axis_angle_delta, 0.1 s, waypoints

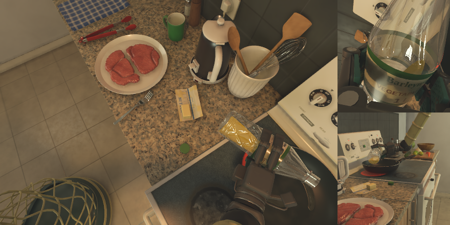R 532 -910 169, 94 -28 -21, -23 -4 -97, 75. Camera 367 -698 664, 37 12 -92, 23 -97 -3

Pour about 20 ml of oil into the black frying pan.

position: -1.7 -0.7 -1.0; rotation: 0.93 -0.37 0.01 10.4; gripper: 6.9
